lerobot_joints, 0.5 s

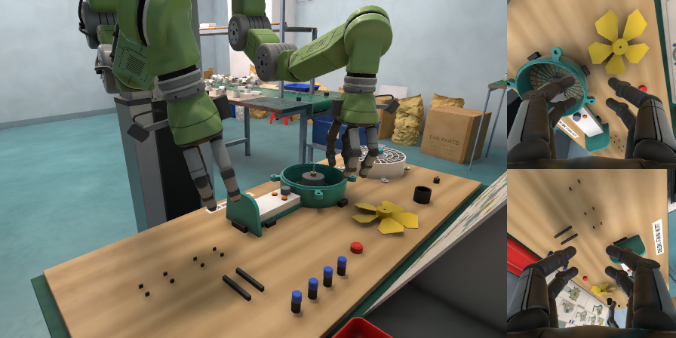R joints 12 -24 71 64 144 136 -28, 482 -219 142, 12 22 -97, -87 49 0, 43, tips 18 -30 147, 18 29 146, -18 29 146, -18 -30 146. L joints -13 0 52 56 131 138 -69, 520 77 112, -2 -6 -100, 86 -50 2, 48, tips 18 32 147, 18 -32 147, -18 -32 146, -18 32 146. Torso joints 762. Base. Camera 853 -475 351, -70 61 -37, 67 75 -2
{"right_j1.pos": 11.9, "right_j2.pos": -23.9, "right_j3.pos": 71.1, "right_j4.pos": 64.5, "right_j5.pos": 144.0, "right_j6.pos": 135.5, "right_j7.pos": -28.4, "right_grip.pos": 34, "right_thumb_x.pos": 18.4, "right_thumb_y.pos": -29.8, "right_thumb_z.pos": 146.8, "right_index_x.pos": 18.4, "right_index_y.pos": 29.3, "right_index_z.pos": 146.5, "right_middle_x.pos": -18.4, "right_middle_y.pos": 29.5, "right_middle_z.pos": 146.3, "right_ring_x.pos": -18.4, "right_ring_y.pos": -30.1, "right_ring_z.pos": 146.4, "left_j1.pos": -13.3, "left_j2.pos": -0.3, "left_j3.pos": 51.8, "left_j4.pos": 56.5, "left_j5.pos": 131.1, "left_j6.pos": 138.3, "left_j7.pos": -68.5, "left_grip.pos": 38, "left_thumb_x.pos": 18.3, "left_thumb_y.pos": 31.7, "left_thumb_z.pos": 146.8, "left_index_x.pos": 18.4, "left_index_y.pos": -31.9, "left_index_z.pos": 146.8, "left_middle_x.pos": -18.4, "left_middle_y.pos": -31.5, "left_middle_z.pos": 146.3, "left_ring_x.pos": -18.4, "left_ring_y.pos": 31.9, "left_ring_z.pos": 146.4, "t1.pos": 762.0, "forward.pos": 0.0, "left.pos": 0.0, "turn_left.pos": 0.0}

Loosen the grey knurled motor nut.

{"right_j1.pos": 11.8, "right_j2.pos": -23.8, "right_j3.pos": 71.1, "right_j4.pos": 64.5, "right_j5.pos": 144.1, "right_j6.pos": 135.5, "right_j7.pos": -28.3, "right_grip.pos": 35, "right_thumb_x.pos": 18.4, "right_thumb_y.pos": -30.2, "right_thumb_z.pos": 146.8, "right_index_x.pos": 18.4, "right_index_y.pos": 30.1, "right_index_z.pos": 146.5, "right_middle_x.pos": -18.4, "right_middle_y.pos": 30.1, "right_middle_z.pos": 146.5, "right_ring_x.pos": -18.4, "right_ring_y.pos": -30.6, "right_ring_z.pos": 146.6, "left_j1.pos": -16.4, "left_j2.pos": -20.8, "left_j3.pos": 69.5, "left_j4.pos": 58.6, "left_j5.pos": 128.6, "left_j6.pos": 137.9, "left_j7.pos": -118.4, "left_grip.pos": 38, "left_thumb_x.pos": 18.3, "left_thumb_y.pos": 31.8, "left_thumb_z.pos": 146.8, "left_index_x.pos": 18.4, "left_index_y.pos": -32.1, "left_index_z.pos": 146.8, "left_middle_x.pos": -18.4, "left_middle_y.pos": -31.7, "left_middle_z.pos": 146.3, "left_ring_x.pos": -18.4, "left_ring_y.pos": 32.5, "left_ring_z.pos": 146.4, "t1.pos": 762.0, "forward.pos": 0.1, "left.pos": 0.2, "turn_left.pos": 0.0}
